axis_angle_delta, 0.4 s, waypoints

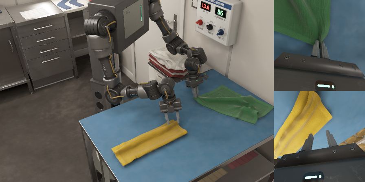R 497 -257 926, 23 -9 -97, 85 50 16, 43. L 492 115 851, 24 -13 -96, -37 -93 4, 6. Base. Camera 948 -1344 1959, -43 70 -58, 87 50 -4

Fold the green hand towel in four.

right position: 0.0 0.0 0.0; rotation: -0.37 0.11 -0.92 0.1
left position: -4.4 -0.7 0.0; rotation: -0.39 -0.72 -0.58 1.5; gripper: 0.7
base: 0.0 0.0 0.0
